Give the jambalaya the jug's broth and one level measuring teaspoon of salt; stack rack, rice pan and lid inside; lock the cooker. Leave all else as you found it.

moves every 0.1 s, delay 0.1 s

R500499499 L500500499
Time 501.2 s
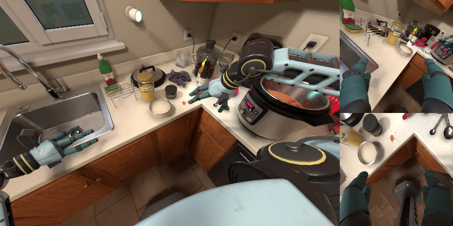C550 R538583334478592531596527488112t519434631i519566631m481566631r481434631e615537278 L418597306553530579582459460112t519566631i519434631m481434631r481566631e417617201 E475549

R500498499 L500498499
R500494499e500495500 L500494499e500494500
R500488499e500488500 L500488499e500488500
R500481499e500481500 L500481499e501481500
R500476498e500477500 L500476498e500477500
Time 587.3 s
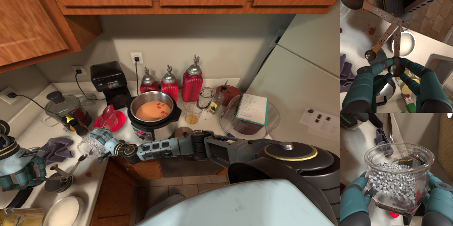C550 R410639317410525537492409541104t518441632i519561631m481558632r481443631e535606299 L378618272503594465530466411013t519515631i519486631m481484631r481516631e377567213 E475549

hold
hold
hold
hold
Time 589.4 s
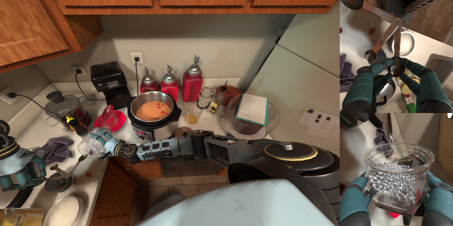C550 R410639317410525537492409541104t518441632i519561631m481558632r481443631e535606299 L378618272503594465530466411013t519515631i519486631m481484631r481516631e377567213 E475549

hold
hold
hold
hold
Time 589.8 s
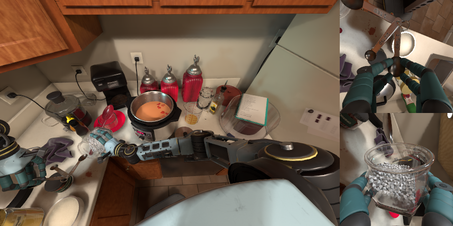C550 R410639317410525537492409541104t518441632i519561631m481558632r481443631e535606299 L378618272503594465530466411013t519515631i519486631m481484631r481516631e377567213 E475549

hold
hold
hold
hold
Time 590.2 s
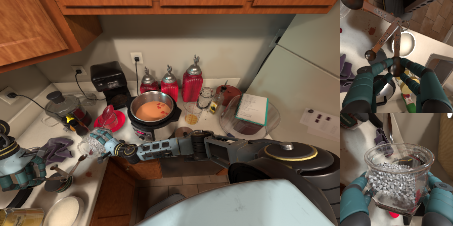C550 R410639317410525537492409541104t518441632i519561631m481558632r481443631e535606299 L378618272503594465530466411013t519515631i519486631m481484631r481516631e377567213 E475549

hold
hold
hold
hold
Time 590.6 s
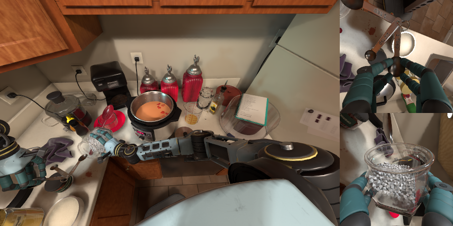C550 R410639317410525537492409541104t518441632i519561631m481558632r481443631e535606299 L378618272503594465530466411013t519515631i519486631m481484631r481516631e377567213 E475549

hold
hold
hold
hold
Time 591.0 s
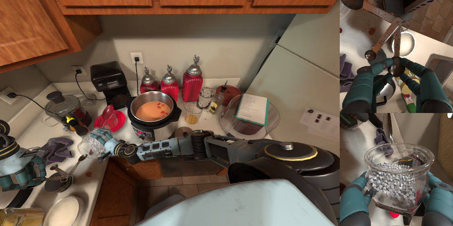C550 R410639317410525537492409541104t518441632i519561631m481558632r481443631e535606299 L378618272503594465530466411013t519515631i519486631m481484631r481516631e377567213 E475549

hold
hold
hold
hold
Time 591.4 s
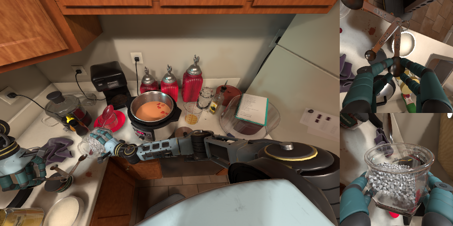C550 R410639317410525537492409541104t518441632i519561631m481558632r481443631e535606299 L378618272503594465530466411013t519515631i519486631m481484631r481516631e377567213 E475549

hold
hold
hold
hold
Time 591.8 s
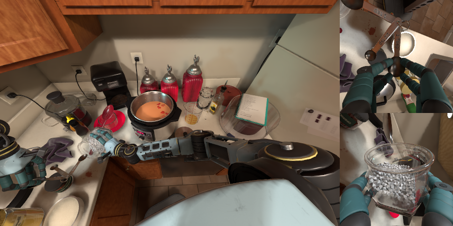C550 R410639317410525537492409541104t518441632i519561631m481558632r481443631e535606299 L378618272503594465530466411013t519515631i519486631m481484631r481516631e377567213 E475549

hold
hold
hold
hold
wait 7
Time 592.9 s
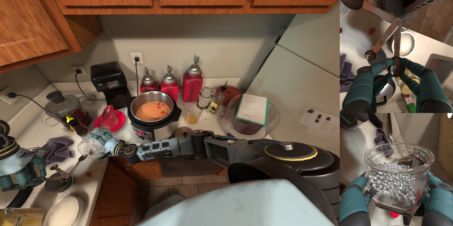C550 R410639317410525537492409541104t518441632i519561631m481558632r481443631e535606299 L378618272503594465530466411013t519515631i519486631m481484631r481516631e377567213 E475549

hold
hold
hold
hold
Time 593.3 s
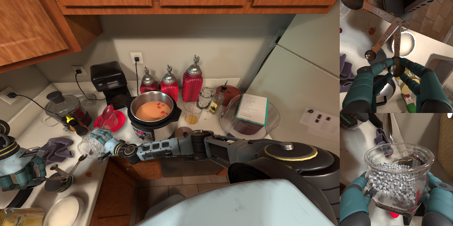C550 R410639317410525537492409541104t518441632i519561631m481558632r481443631e535606299 L378618272503594465530466411013t519515631i519486631m481484631r481516631e377567214 E475549

hold
hold
hold
hold
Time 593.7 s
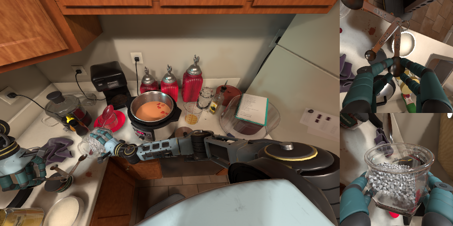C550 R410639317410525537492409541104t518441632i519561631m481558632r481443631e535606299 L378618272503594465530466411013t519515631i519486631m481484631r481516631e377567214 E475549

hold
hold
hold
hold
